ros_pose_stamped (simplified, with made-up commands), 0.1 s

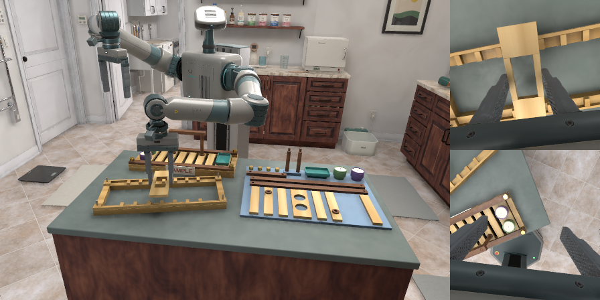R 603 1 317, 0 0 -100, 0 -100 0, 128. L 699 355 88, 1 1 -100, 69 -73 0, 57. Base. Camera 1325 1126 636, -72 -57 -40, -63 78 2
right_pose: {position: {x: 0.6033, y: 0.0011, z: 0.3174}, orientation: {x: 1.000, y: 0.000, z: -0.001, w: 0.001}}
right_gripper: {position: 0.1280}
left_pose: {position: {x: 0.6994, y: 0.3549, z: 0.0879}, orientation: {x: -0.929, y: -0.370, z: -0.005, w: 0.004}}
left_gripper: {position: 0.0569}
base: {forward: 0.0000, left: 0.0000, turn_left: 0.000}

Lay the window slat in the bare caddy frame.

right_pose: {position: {x: 0.6030, y: 0.0013, z: 0.3176}, orientation: {x: 1.000, y: 0.000, z: -0.001, w: 0.000}}
left_pose: {position: {x: 0.7435, y: 0.2930, z: 0.0804}, orientation: {x: -0.926, y: -0.378, z: -0.018, w: 0.006}}
left_gripper: {position: 0.0462}
base: {forward: 0.0001, left: 0.0000, turn_left: 0.000}
